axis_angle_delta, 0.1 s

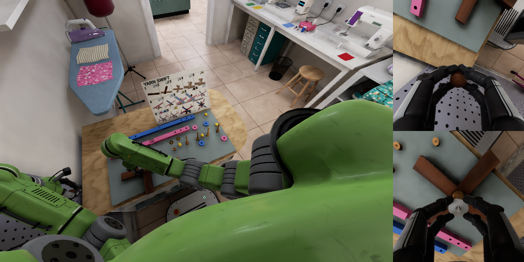R 397 158 97, 0 0 -100, -62 78 1, 17, tips 19 -16 146, 18 16 146, -18 16 146, -18 -17 146. L 357 414 193, 0 0 -100, -92 -39 0, 0, tips 19 5 146, 18 -8 145, -18 -13 147, -18 12 146. Base. Camera 94 -26 789, 47 -21 -86, -42 -91 0

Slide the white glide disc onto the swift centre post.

right position: -0.1 -0.1 -0.6; rotation: 0.71 -0.57 0.41 0.1; gripper: 0.2; thumb: -0.1 1.0 -0.4; index: 0.0 -1.5 -0.6; middle: 0.0 -1.3 -0.5; ring: 0.0 1.3 -0.5
left position: 0.0 0.0 0.0; thumb: -0.1 -0.4 -0.2; index: 0.0 0.5 -0.2; middle: 0.0 0.9 -0.3; ring: 0.0 -0.9 -0.3
base: 0.0 0.0 0.0
